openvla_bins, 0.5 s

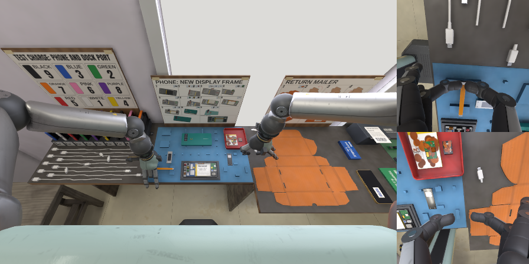R 258 106 721, -1 58 81, 100 1 0, 27, tips 0 -23 129, 23 102 129, 0 21 131, -23 103 129. L -212 182 745, 0 59 81, 1 -81 59, 3, tips 0 12 129, 23 -82 143, 0 -9 131, -23 -85 143. Base. Head 0 54. Camera 725, 0 -59 -81

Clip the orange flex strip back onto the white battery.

128 128 128 128 128 128 54 128 128 128 128 128 128 128 128 128 128 128 128 182 115 113 128 128 128 1 128 128 128 128 128 128 128 128 128 128 128 128 128 128 128 128 128
